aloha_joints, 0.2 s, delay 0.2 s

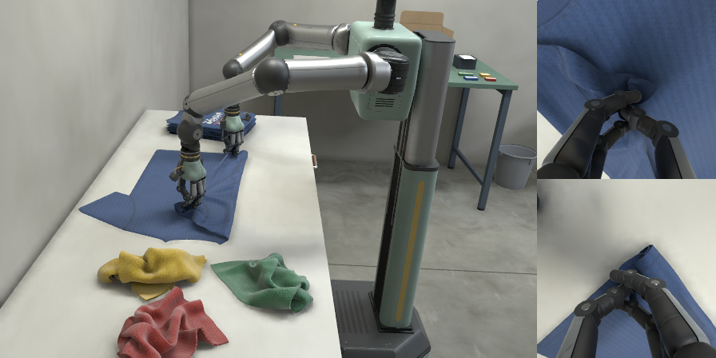R joints 90 37 -114 91 -66 -1 6, 543 -231 830, 0 0 -100, -75 66 0, 0, tips 0 -1 141, 23 -12 140, 0 12 149, -23 -12 140. L joints 94 25 -125 66 -60 16 -77, 639 250 838, 0 1 -100, 85 -53 0, 0, tips 0 0 141, 23 10 140, 0 -15 149, -23 11 141. Torso joints 754. Base. Camera 427 1797 1625, -2 -91 -41, -100 0 5
[1.640, 0.429, -2.180, 1.157, -1.050, 0.271, -1.344, 0.00, 0.000, 0.000, 0.141, 0.023, 0.010, 0.140, 0.000, -0.015, 0.149, -0.023, 0.011, 0.141, 1.572, 0.645, -1.986, 1.595, -1.157, -0.010, 0.098, 0.00, 0.000, -0.001, 0.141, 0.023, -0.012, 0.140, 0.000, 0.012, 0.149, -0.023, -0.012, 0.140, 0.754, 0.000, 0.000, 0.000]

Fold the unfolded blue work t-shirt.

[1.651, 0.447, -2.171, 1.193, -1.059, 0.257, -1.323, 0.00, 0.000, -0.014, 0.131, 0.023, 0.009, 0.140, 0.000, 0.010, 0.139, -0.023, 0.012, 0.139, 1.577, 0.650, -1.986, 1.608, -1.160, -0.011, 0.091, 0.00, 0.000, 0.016, 0.130, 0.023, -0.013, 0.140, 0.000, -0.012, 0.139, -0.023, -0.013, 0.139, 0.754, 0.000, 0.000, 0.000]
